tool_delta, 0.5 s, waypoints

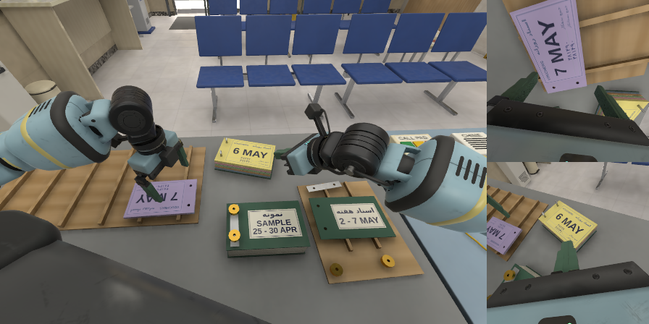R 94 371 360, -48 65 59, 76 -2 64, 0. L -187 418 316, 8 100 0, 37 -3 93, 110. Base. Head 18 48. Camera 506, 0 74 67, 100 0 0

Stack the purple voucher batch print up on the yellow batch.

R500500500 L514476527495502448500 B500500500
